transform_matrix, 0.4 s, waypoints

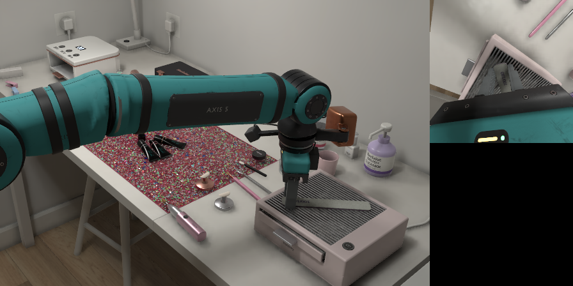R 953 -188 91, 0 0 -100, 70 71 0, 28. Camera 257 -743 722, 57 65 -50, 76 -65 2
matrix: -0.715 0.699 0.004 0.953 0.699 0.715 0.002 -0.188 -0.001 0.004 -1.000 0.091; gripper: 0.028

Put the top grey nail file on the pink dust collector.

matrix: -0.715 0.699 0.004 0.953 0.699 0.715 0.003 -0.188 -0.001 0.005 -1.000 0.090; gripper: 0.042
